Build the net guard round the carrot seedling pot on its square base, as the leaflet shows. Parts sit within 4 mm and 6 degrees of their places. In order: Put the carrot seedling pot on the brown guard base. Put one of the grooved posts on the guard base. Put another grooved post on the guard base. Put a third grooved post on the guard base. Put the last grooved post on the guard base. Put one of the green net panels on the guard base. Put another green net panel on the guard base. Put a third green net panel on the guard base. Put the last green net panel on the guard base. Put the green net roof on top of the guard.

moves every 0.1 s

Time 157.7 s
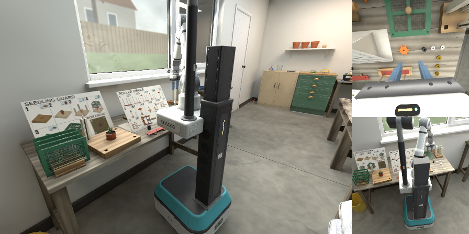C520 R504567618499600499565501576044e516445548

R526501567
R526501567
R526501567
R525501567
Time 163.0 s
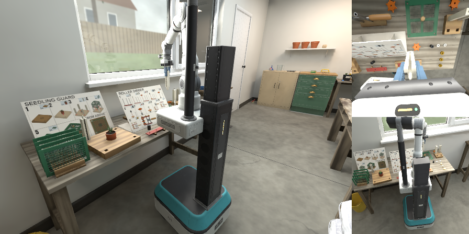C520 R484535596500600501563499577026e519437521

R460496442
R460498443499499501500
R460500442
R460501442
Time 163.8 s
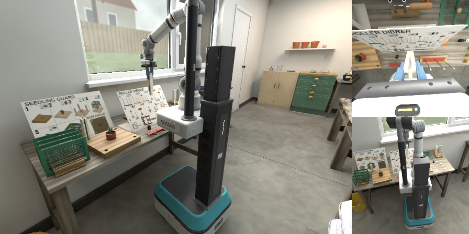C520 R456536551501600501562499578026e527436506

R468510438
R470512438
R473514437498499501500
R477517436
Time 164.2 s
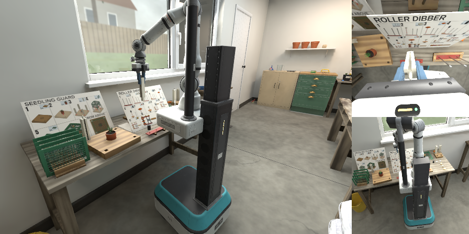C520 R444541523500600501561499579026e525436507

R481520435
R484523435499499500500
R488525435
R493529436
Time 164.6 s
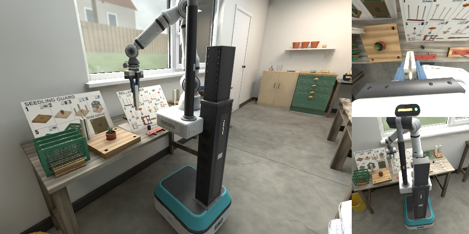C520 R439550496500600501560499580026e515437507

R496534439
R498539443
R499543453
R499545464
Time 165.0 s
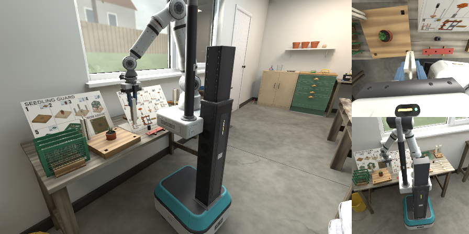C520 R440566475500600501560499580026e501439499

R499542478
R499536488
R499526495
R500516498
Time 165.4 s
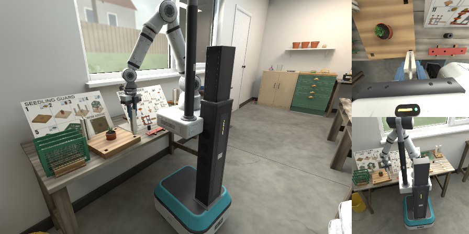C520 R439580471500600500560500580026e489444492

R500507500
hold
R500500500
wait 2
R500500500
R500502501
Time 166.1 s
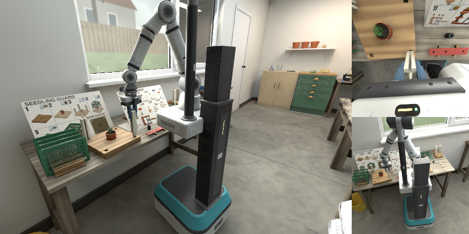C520 R439581471500600500560500580026e487445491

R499504502
R500505501
R500505500
R501505500
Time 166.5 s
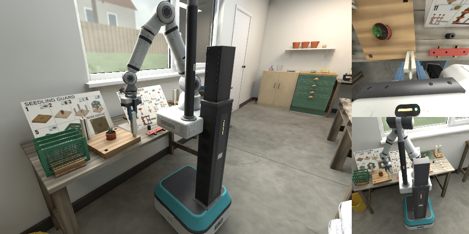C520 R439582471500600500560500580026e486445491

R500506500
R500506500
R500506500
R500506500
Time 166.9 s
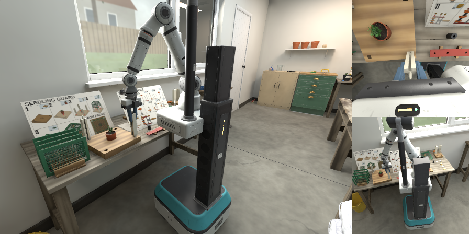C520 R439585471500600500560500580026e484447490

R500506500
R500505500
R500505500
R500505500
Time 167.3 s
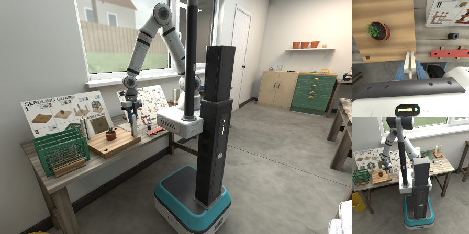C520 R439588471500600500560500580026e482448489

R500504500
hold
hold
R500501500500499500518
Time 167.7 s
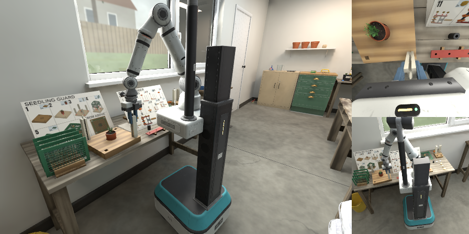C520 R439589471500600500560500580026e481448489

hold
hold
hold
hold
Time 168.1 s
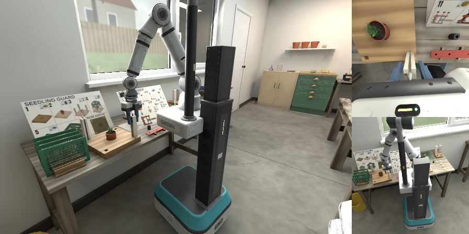C520 R439589471500600500559500581044e481448488

hold
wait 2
R500492500
R500481500
R500464501
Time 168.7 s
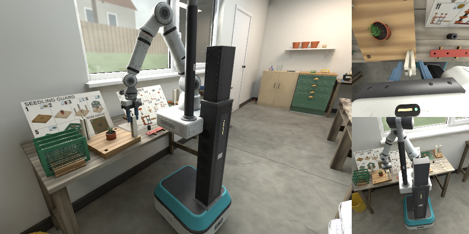C520 R439584471500600500559500581044e483447490

R500450504
R500442515
R500443529
R500450543
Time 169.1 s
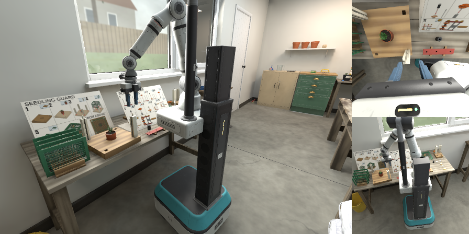C520 R439561479499600500559501581044e501439499

R500458552500501499500
R502466559
R505472563
R510478566501501500500
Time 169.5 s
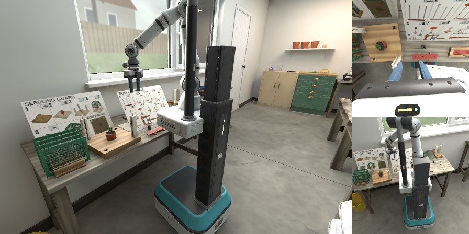C520 R439549500500600499560501580044e515437507

R514482566
R518487566
R521490566
R524494566502501499500
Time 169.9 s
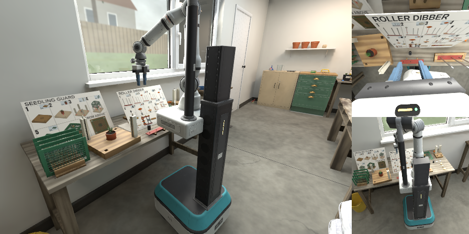C520 R445543526499600499561502580044e523436508

R526497566
R527499565
R529501564501501500500
R531503564
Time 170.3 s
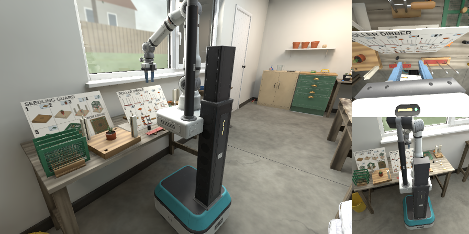C520 R456542556499600499562501579044e523436509

R532505563501501499500
R533507562501501499500
R533508562
R534508562
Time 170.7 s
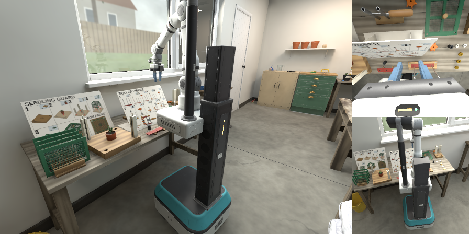C520 R469544581499600499563502578044e518437516

R534509562501501499500
R533510562
R533511562501501499500
R532512563
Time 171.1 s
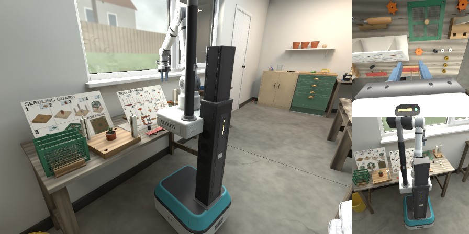C520 R481547606499600499563501577044e513440531

R531513563501501499500
R530515563
R530516562501501500500
R529517563
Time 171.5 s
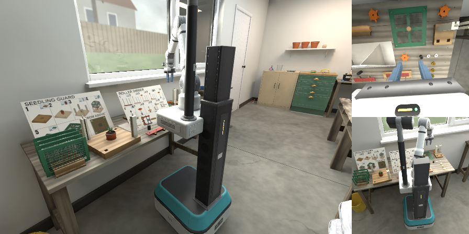C520 R491552628499600499564501577044e512447551

R528518563
R526519563501501499500
R526521563
R525522563
